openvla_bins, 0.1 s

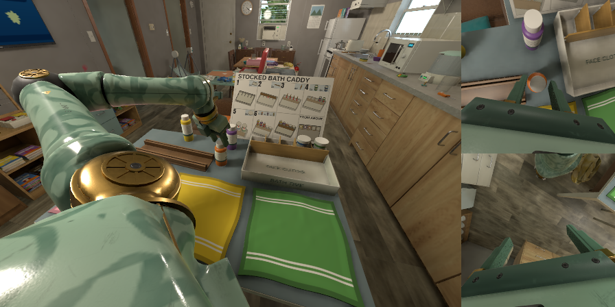R 398 276 -37, 0 79 61, -47 -54 70, 110. L -38 -46 590, 24 55 80, 78 38 -49, 44. Base. Head 62 38. Camera 433, 0 -79 -61

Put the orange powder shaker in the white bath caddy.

128 128 128 128 128 128 255 128 130 130 128 128 128 102 128 128 128 128 128
